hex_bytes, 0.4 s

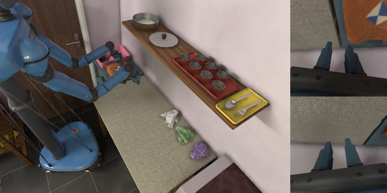R 0 965 1013, 26 91 33, -79 0 62, 29. L -141 968 1236, 42 91 9, -21 0 98, 31. Base. Camera 1147, 5 75 66, 100 -7 0

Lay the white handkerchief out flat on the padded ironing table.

800800800800800800AFC7FF8017FB800800800ACC8582EA801
